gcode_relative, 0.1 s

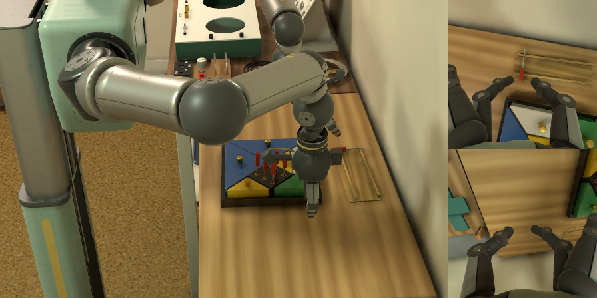R 472 -255 154, 1 9 -100, 3 100 9, 30, tips 0 -25 145, 23 102 130, 0 23 146, -23 103 129. L 582 130 94, 51 7 -86, 10 -99 -3, 29, tips 0 24 145, 23 -103 129, 0 -23 147, -23 -102 129. Camera 306 -1386 1036, 0 84 -55, 100 -3 -4

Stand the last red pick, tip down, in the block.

T1 G91 G1 X0.0 Y0.0 Z0.0 A0.0 B0.0 C0.0 S30.1
T2 G91 G1 X1.1 Y0.6 Z-11.6 A0.6 B-0.1 C-0.3 S29.0
